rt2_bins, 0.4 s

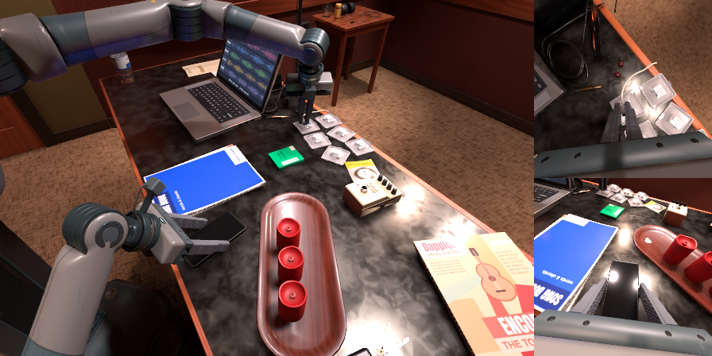R 506 178 17, 37 57 -74, 84 -54 0, 73. L 639 663 35, -6 23 -97, 96 27 0, 10. Camera 730 -153 560, -19 69 -70, 97 24 -2

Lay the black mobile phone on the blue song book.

0 127 130 145 128 128 128 129 127 128 144 128 128 123 255
